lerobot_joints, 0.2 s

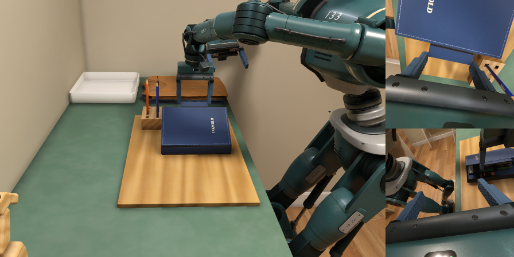R joints 71 86 -85 111 -31 72 -90, 325 -251 196, -18 87 -46, 98 16 -8, 110. L joints 99 -11 -111 66 107 -74 -18, 456 -115 120, 1 1 -100, 100 0 1, 86. Torso joints 373. Base. Camera 546 1025 545, -7 -91 -42, -100 6 3
{"right_j1.pos": 71.0, "right_j2.pos": 86.5, "right_j3.pos": -84.5, "right_j4.pos": 110.9, "right_j5.pos": -31.1, "right_j6.pos": 72.5, "right_j7.pos": -89.9, "right_grip.pos": 100, "left_j1.pos": 98.8, "left_j2.pos": -10.6, "left_j3.pos": -110.8, "left_j4.pos": 65.8, "left_j5.pos": 107.2, "left_j6.pos": -73.9, "left_j7.pos": -17.8, "left_grip.pos": 78, "t1.pos": 373.4, "forward.pos": 0.0, "left.pos": 0.0, "turn_left.pos": 0.0}

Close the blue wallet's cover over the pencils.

{"right_j1.pos": 70.9, "right_j2.pos": 86.4, "right_j3.pos": -84.6, "right_j4.pos": 110.8, "right_j5.pos": -31.1, "right_j6.pos": 72.4, "right_j7.pos": -90.1, "right_grip.pos": 100, "left_j1.pos": 95.6, "left_j2.pos": -13.2, "left_j3.pos": -113.3, "left_j4.pos": 62.1, "left_j5.pos": 107.1, "left_j6.pos": -71.3, "left_j7.pos": -19.0, "left_grip.pos": 75, "t1.pos": 374.4, "forward.pos": 0.0, "left.pos": -0.1, "turn_left.pos": 0.0}
